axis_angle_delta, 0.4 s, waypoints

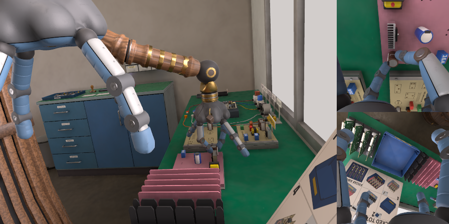R 709 -209 339, 0 0 -100, 0 100 0, 195, tips 0 -110 179, 109 0 179, 0 109 179, -109 0 179. L 664 407 48, 0 0 -100, -45 -89 0, 21, tips 0 20 179, 146 0 158, 0 -20 179, -146 0 158. Base. Camera 973 -407 428, -50 83 -25, 87 48 -13

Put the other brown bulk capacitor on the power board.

right position: 0.0 0.0 0.0; rotation: -0.50 0.86 0.06 0.1
left position: -0.2 0.5 1.9; rotation: -0.01 0.04 -1.00 2.5; gripper: 0.3; thumb: 0.0 -2.4 -1.6; index: -1.3 0.0 1.0; middle: 0.0 3.4 -2.4; ring: 1.2 0.0 1.0
base: 0.0 0.0 0.0
